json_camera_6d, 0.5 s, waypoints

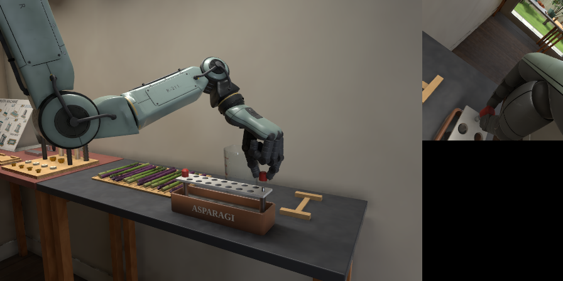R 122 75 731, 2 99 17, 85 7 -52, 3, tips 21 42 148, 21 74 150, 8 54 76, -13 51 68. Base. Camera 354, 0 -98 -18
{"arm": {"position": [0.122, 0.075, 0.731], "rotation": [0.526, -0.158, 0.836, 0.850, 0.070, -0.522], "gripper": 0.003, "thumb": [0.021, 0.042, 0.148], "index": [0.021, 0.074, 0.150], "middle": [0.008, 0.054, 0.076], "ring": [-0.013, 0.051, 0.068]}, "base": [0.000, 0.000, 0.000]}

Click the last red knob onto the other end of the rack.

{"arm": {"position": [0.122, 0.081, 0.732], "rotation": [0.524, -0.157, 0.837, 0.851, 0.067, -0.521], "gripper": 0.000, "thumb": [0.025, 0.070, 0.136], "index": [0.026, 0.046, 0.138], "middle": [0.008, 0.054, 0.076], "ring": [-0.013, 0.051, 0.068]}, "base": [0.000, 0.000, 0.000]}
